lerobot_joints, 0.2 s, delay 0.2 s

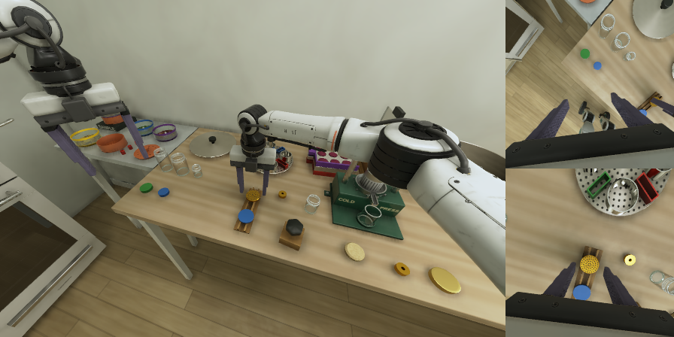R joints 90 2 -98 58 -85 84 -116, 546 -1 55, 0 0 -100, -15 -99 0, 68. L joints 121 54 -106 89 -72 99 -111, 480 332 237, 0 0 -100, 58 -82 0, 103. Torso joints 402. Base. Head 0 41. Camera 154 0 499, 75 0 -66, 0 -100 0
{"right_j1.pos": 90.3, "right_j2.pos": 2.4, "right_j3.pos": -97.8, "right_j4.pos": 57.9, "right_j5.pos": -85.4, "right_j6.pos": 83.8, "right_j7.pos": -116.1, "right_grip.pos": 53, "left_j1.pos": 120.6, "left_j2.pos": 53.8, "left_j3.pos": -106.5, "left_j4.pos": 88.6, "left_j5.pos": -72.4, "left_j6.pos": 99.1, "left_j7.pos": -111.1, "left_grip.pos": 80, "t1.pos": 401.9, "forward.pos": 0.0, "left.pos": 0.0, "turn_left.pos": 0.0, "pan.pos": 0.0, "tilt.pos": 41.4}

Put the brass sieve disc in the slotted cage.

{"right_j1.pos": 88.1, "right_j2.pos": 1.6, "right_j3.pos": -98.7, "right_j4.pos": 56.1, "right_j5.pos": -86.7, "right_j6.pos": 81.7, "right_j7.pos": -116.9, "right_grip.pos": 53, "left_j1.pos": 120.6, "left_j2.pos": 53.8, "left_j3.pos": -106.5, "left_j4.pos": 88.6, "left_j5.pos": -72.4, "left_j6.pos": 99.1, "left_j7.pos": -111.2, "left_grip.pos": 80, "t1.pos": 401.9, "forward.pos": 0.1, "left.pos": -0.1, "turn_left.pos": 0.0, "pan.pos": 0.0, "tilt.pos": 41.4}
